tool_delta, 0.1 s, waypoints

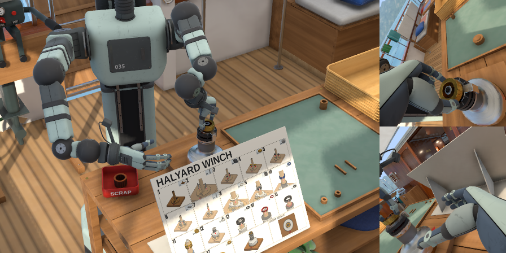R -90 1011 1284, 82 13 56, 56 0 -83, 80, tips 13 -7 104, 18 85 105, 3 86 105, -10 86 102. L 51 983 1380, 0 100 0, -48 0 -88, 26, tips 11 -13 104, 13 -65 105, 6 -38 52, -8 -36 47. Base. Camera 1172, 0 59 81, 100 0 0

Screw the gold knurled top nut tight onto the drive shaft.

R500501499500501499499t500500500i500501500m500500500r500500500 L499500500500500491499t501499500i499501500m500500500r500501501 B500500500
